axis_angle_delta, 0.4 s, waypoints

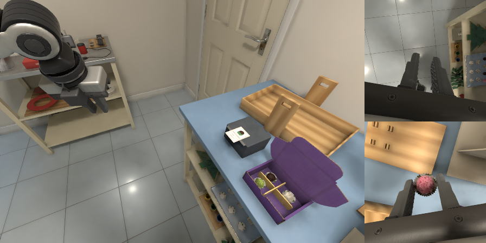R 305 -497 205, -15 -27 -95, -86 51 -1, 35. L 412 260 245, 31 6 -95, 19 -98 0, 20. Base. Camera 120 9 513, 70 8 -71, 11 -99 0

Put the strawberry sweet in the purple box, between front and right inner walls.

right position: 0.8 13.5 3.6; rotation: 0.00 0.01 1.00 24.1; gripper: 3.3
left position: 0.0 0.0 0.0
base: 0.0 0.0 0.0
